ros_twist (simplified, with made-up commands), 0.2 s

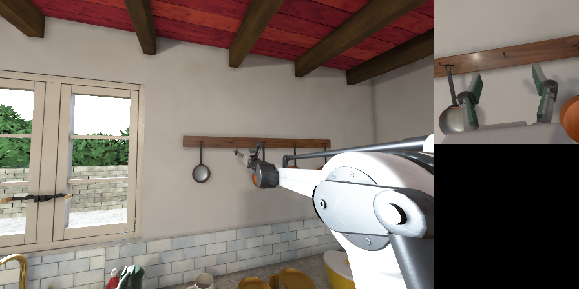R 878 -201 1761, 91 -1 42, -1 -100 0, 90. Base. Head -15 -3. Camera 65 177 1749, 96 -26 5, -26 -97 0

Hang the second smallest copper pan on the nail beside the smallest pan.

twist: {linear: {x: -0.058, y: -0.222, z: 0.010}, angular: {x: 0.00, y: 0.00, z: 0.00}}
gripper: {position: 0.090}
cmd_vel: {linear: {x: 0.000, y: 0.000}, angular: {z: 0.00}}
head: {pan: 0.00, tilt: 0.00}
